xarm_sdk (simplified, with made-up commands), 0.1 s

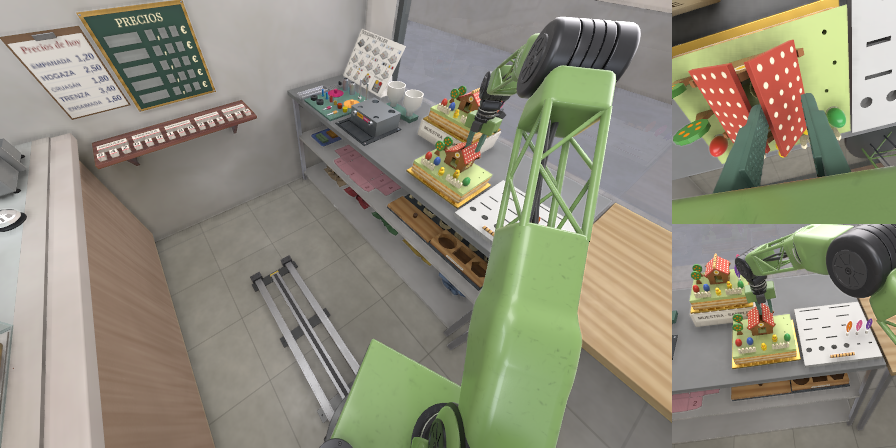R 1042 148 142, -4 -8 -100, -44 -89 9, 34. Camera 7 230 760, 54 29 -79, 47 -88 0
arm.set_servo_cartesian([1041.6, 147.7, 142.1, 175.0, 0.1, -26.5])
arm.set_gripper_position(278)

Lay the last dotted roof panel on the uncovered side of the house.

arm.set_servo_cartesian([1041.3, 148.8, 141.6, 180.5, 0.1, -26.5])
